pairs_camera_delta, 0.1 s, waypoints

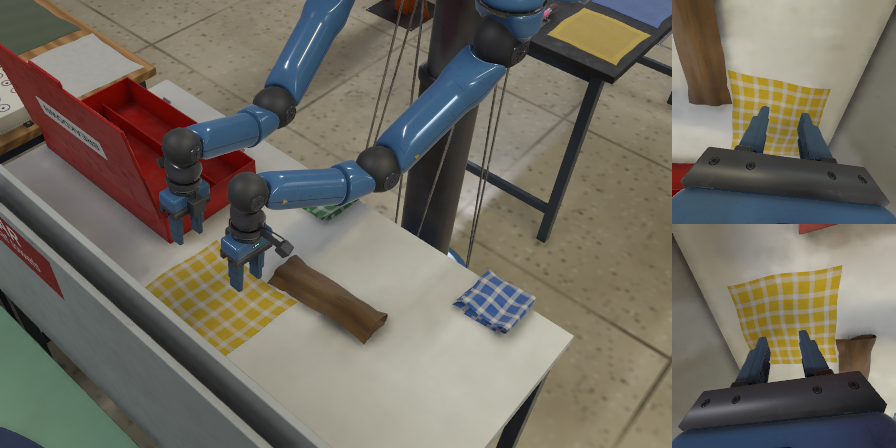R -319 17 1521, -9 74 66, 66 -45 60, 42. L -182 108 1437, -10 74 67, -67 45 -60, 42. Base. Camera 1305, 3 -69 -72

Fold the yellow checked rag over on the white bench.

R: position x=-1 y=+26 z=+26 rotation rx=+0.0 ry=-0.2 rz=+0.2 | L: position x=-1 y=+25 z=+26 rotation rx=-0.1 ry=-0.1 rz=+0.1 grip=+1 | base forward=+0 left=+0 turn_left=+0.0
